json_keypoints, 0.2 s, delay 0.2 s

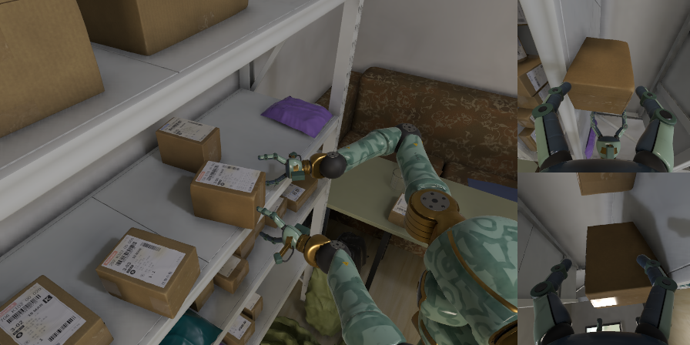R 351 -392 81, 98 -20 -8, -7 4 -100, 68, tips 0 -39 96, 0 39 97. L 390 -242 62, 65 -76 -8, 7 -4 100, 67, tips 0 39 96, 0 -39 97. Camera 513 251 640, -17 -74 -65, -97 23 0
{"right": {"points": [234.1, -368.3, 89.8, 354.3, -394.2, 124.4, 348.2, -390.5, 36.9], "thumb": [0.0, -39.4, 96.3], "index": [0.0, 39.3, 96.5]}, "left": {"points": [312.3, -151.0, 71.8, 393.0, -243.9, 106.0, 386.8, -240.2, 18.9], "thumb": [0.0, 39.4, 96.5], "index": [0.0, -38.9, 97.1]}}

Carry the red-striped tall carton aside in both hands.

{"right": {"points": [242.6, -366.1, 81.5, 362.8, -392.1, 116.3, 356.9, -388.3, 28.7], "thumb": [0.0, -39.7, 96.5], "index": [0.0, 39.6, 96.8]}, "left": {"points": [327.5, -163.3, 70.0, 408.3, -256.2, 104.5, 402.0, -252.5, 16.7], "index": [0.0, -38.3, 97.1]}}
